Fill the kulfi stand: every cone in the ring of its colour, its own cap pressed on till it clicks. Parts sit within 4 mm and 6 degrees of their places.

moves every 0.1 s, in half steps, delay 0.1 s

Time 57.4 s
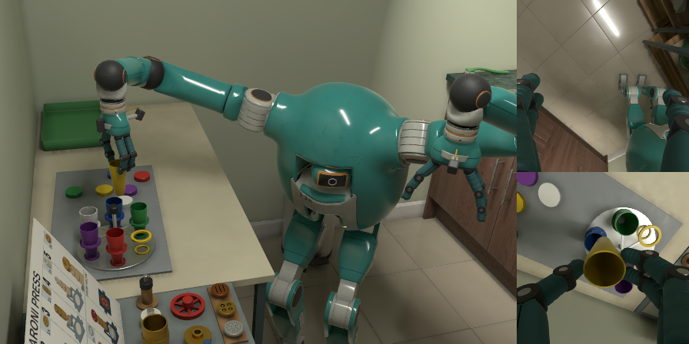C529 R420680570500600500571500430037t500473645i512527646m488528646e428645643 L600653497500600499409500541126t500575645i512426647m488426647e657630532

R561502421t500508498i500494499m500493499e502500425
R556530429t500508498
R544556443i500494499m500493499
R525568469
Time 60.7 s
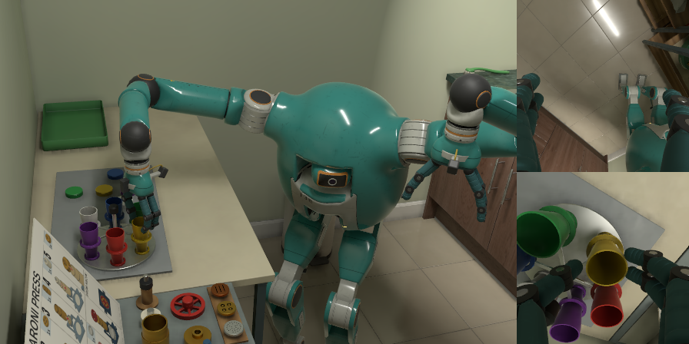C529 R435708552499600499571500430047t500468646i512532646m488533647e427652626 L600653497500600499409500541126t500575645i512426647m488426647e657630532

R485454569500496500500
R479476588
R477500599501498498500
R477516599501496498500
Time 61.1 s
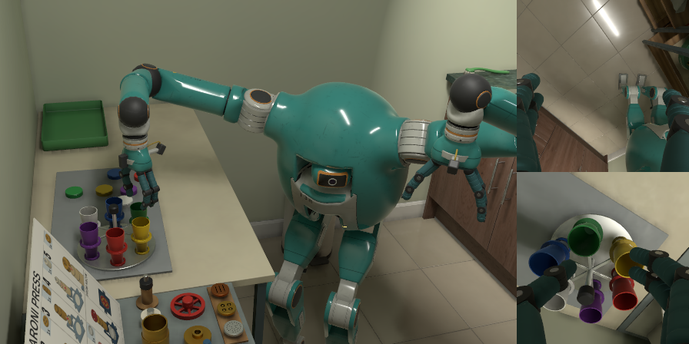C529 R432698564499600499572500431057t500463646i512536646m488536647e427648639 L600653497500600499409500541126t500575645i512426647m488426647e657630532

R477520599
R477522599501496498500
R477522599
R477522599e541486586
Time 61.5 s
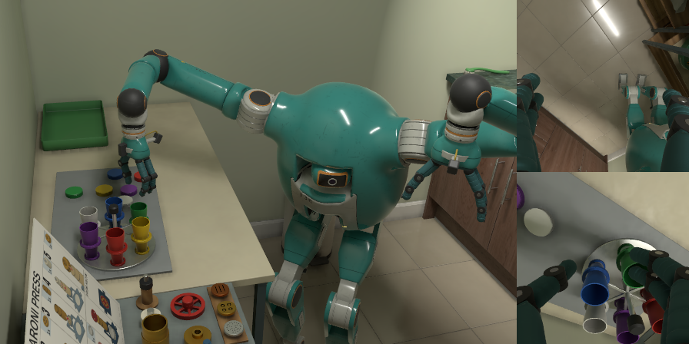C529 R427702585500600499574500433057t500463646i512536646m488536647e432644661 L600653497500600499409500541126t500575645i512426647m488426647e657630532

R477522597500498500500
R477524597500496500500
R478524598
R478530598503496500500
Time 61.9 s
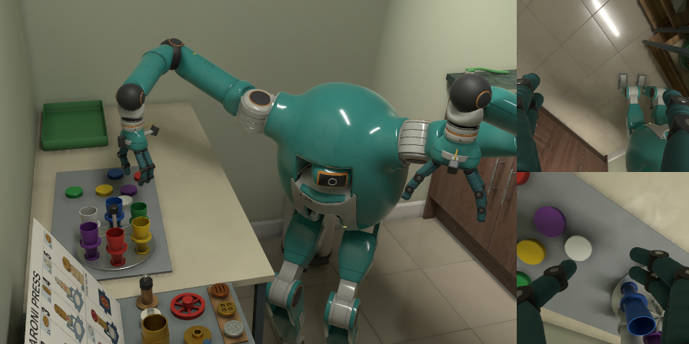C529 R422707606500600499575499434057t500463646i512536646m488536647e442641679 L600653497500600499409500541126t500575645i512426647m488426647e657630532

R479536588
R485542563500498500500e529502533
R491544535500498500500
R495530514
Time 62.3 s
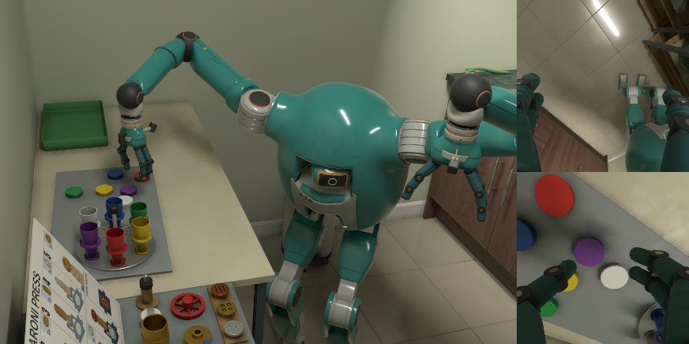C529 R417715625500600500577500436057t500463646i512536646m488536647e451639689 L600653498500600499409500541126t500575645i512426647m488426647e657630532

R499514504
hold
hold
hold
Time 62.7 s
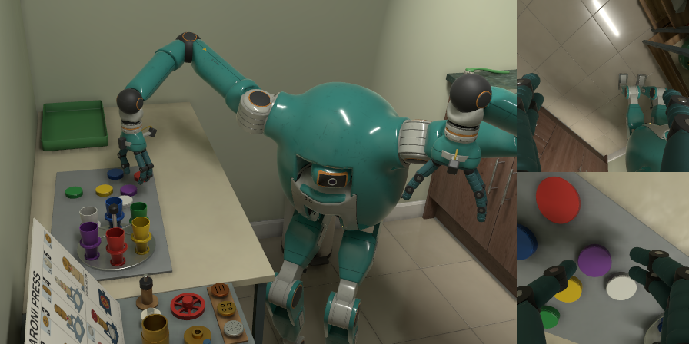C529 R417719627500600500577500436057t500463646i512536646m488536647e451640690 L600653497500600499409500541126t500575645i512426647m488426647e657630532

B500500495
B500500480
B500500463
B500500454
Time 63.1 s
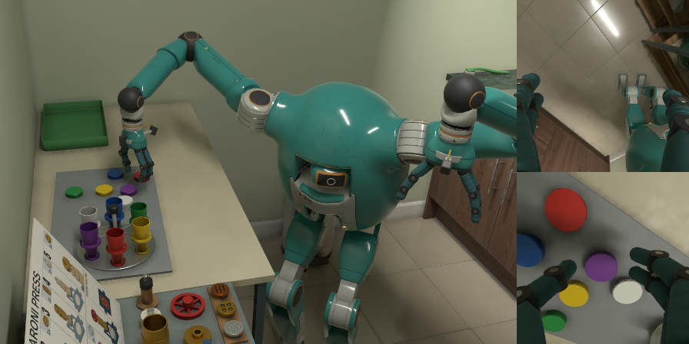C529 R417719632500600500575500433057t500463646i512536646m488536647e452640692 L595653496500600499411500545126t500575645i512426647m488426647e655630530

B500500458
B500500472
hold
hold
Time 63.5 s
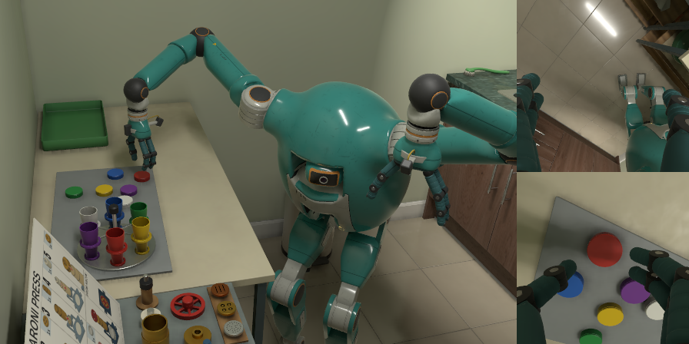C529 R417719648500600500567500426057t500463646i512536646m488536647e460640705 L580653495500600499416500554126t500575645i512426647m488426647e642630520

hold
hold
hold
R500514500
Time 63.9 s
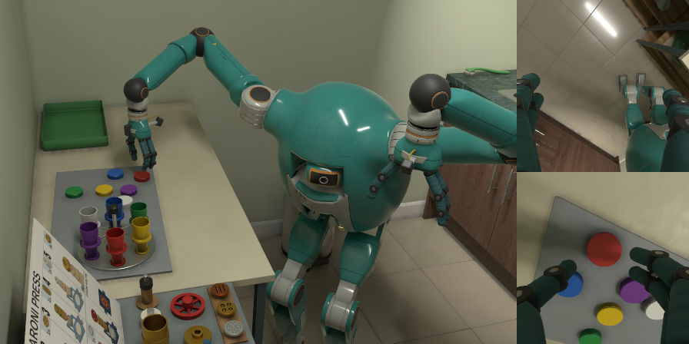C529 R417719648500600500568500426057t500463646i512536646m488536647e460640705 L581653494500600499416500554126t500575645i512426647m488426647e642630520

R500528500
R500536500
R500538500
R500534500
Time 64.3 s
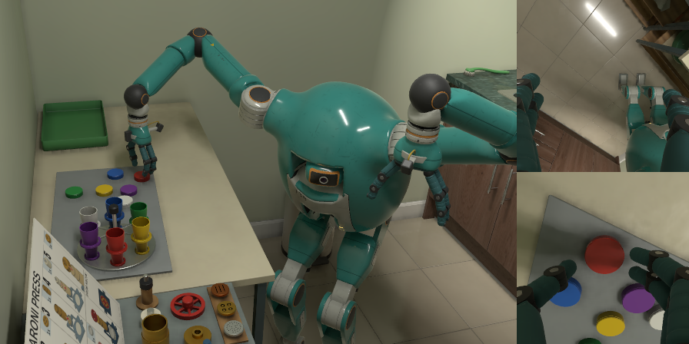C529 R417725648500600500568500426057t500463646i512536646m488536647e459640704 L580653494500600499416500554126t500575645i512426647m488426647e642630520

R502526501
R502514501
hold
hold
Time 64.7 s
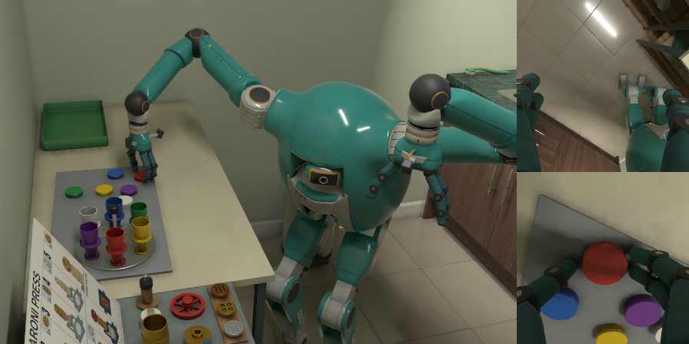C529 R417730648500600500568500426057t500463646i512536646m488536647e457640703 L580653494500600499416500554126t500575645i512426647m488426647e642630520

hold
R498500499t500505500i500495500m500495500
R498502499
Rt500505500m500495500
Rt500505500i500495500m500495500
Rt500505500i500495500m500495500
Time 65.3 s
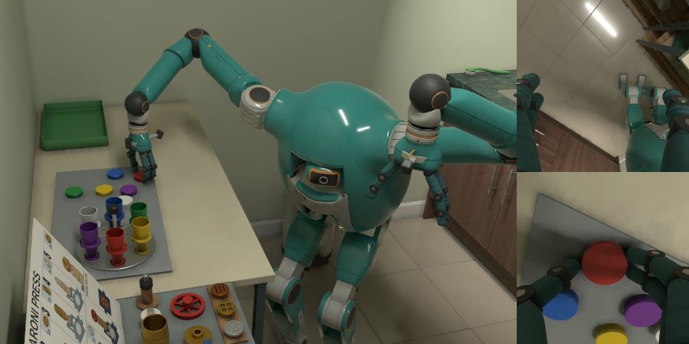C529 R417730648500600500568500426049t500467646i512532646m488532647e457640703 L580653494500600499416500554126t500575645i512426647m488426647e642630520

R500496500t500506498m500495499
R500472494t500518495i500488497m500487497
R502446483t500528490i500480494m500479494
R503436454t500524492i500481495m500481495e490506494
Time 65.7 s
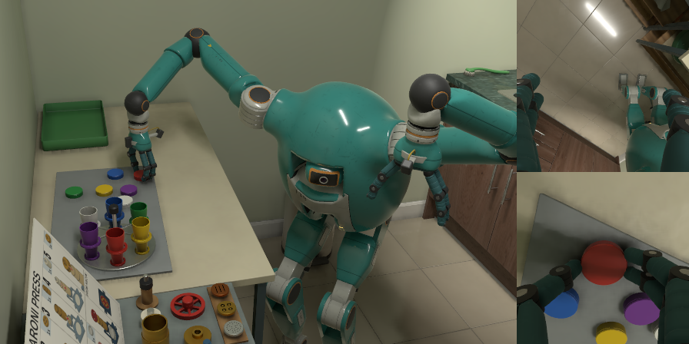C529 R417728647500600500568500426043t500470645i512530647m488530647e457639703 L580653494500600499416500554126t500575645i512426647m488426647e642630520

R502440428e466512475
R499452409t500520494i500483496m500483496e449512458
R502460401t500518495i500485497m500484496
R503466399t500517495i500486497m500485496
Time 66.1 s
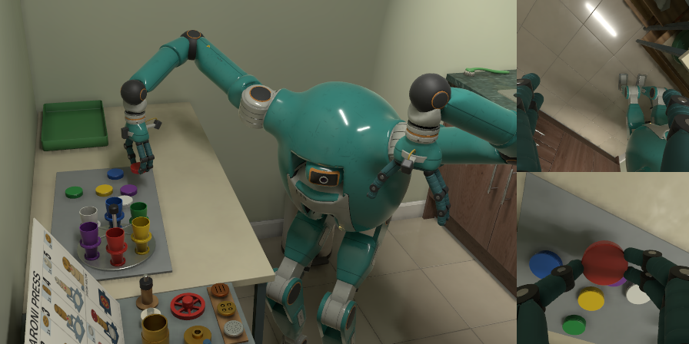C529 R418715634500600500568500426041t500471645i512530646m488530646e451641699 L580653495500600499416500554126t500575645i512426647m488426647e642630520

R503468399t500516496m500486497
R501468398i500487497
R503470399t500515496m500487497
R503470399i500488497
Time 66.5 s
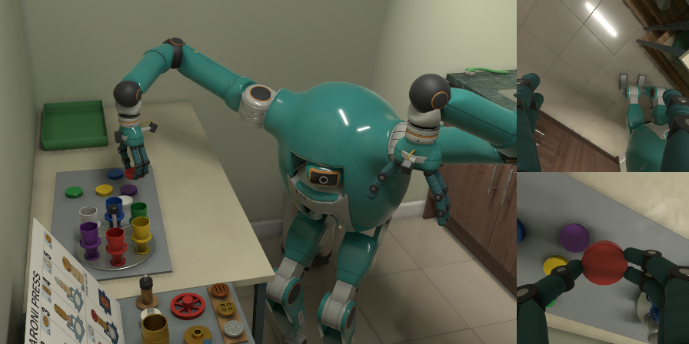C529 R418708612500600500567500426042t500471645i512530646m488530647e439644683 L581653494500600499416500554126t500575645i512426647m488426647e642630520

R501468398t500515496m500488497
R501468398
R503470399t500514496
R503470399e483504401
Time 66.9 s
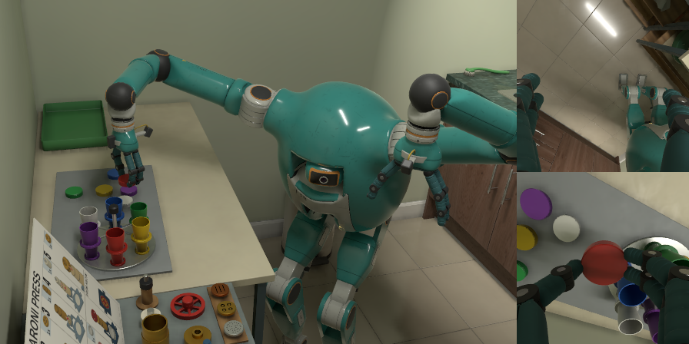C529 R419701590501600500567500426042t500471645i512530646m488530646e430648664 L580653495500600499416500554126t500575645i512426647m488426647e642630520

R503470399
R503468399
R503470399
R501472398
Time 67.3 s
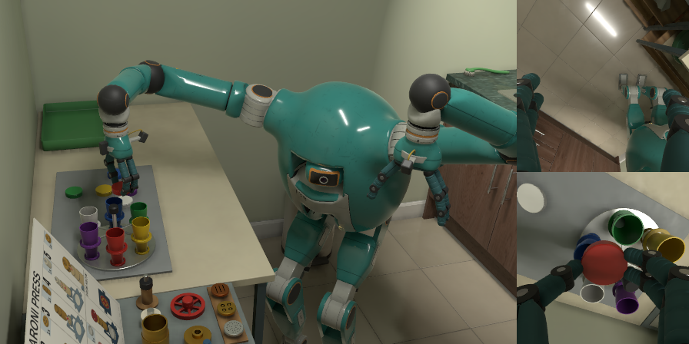C529 R420694568501600500567500426042t500470645i512529646m488529646e428649641 L581653494500600499416500554126t500575645i512426647m488426647e642630520

R503476396
R503494399
R502514406e535502405
R500536436
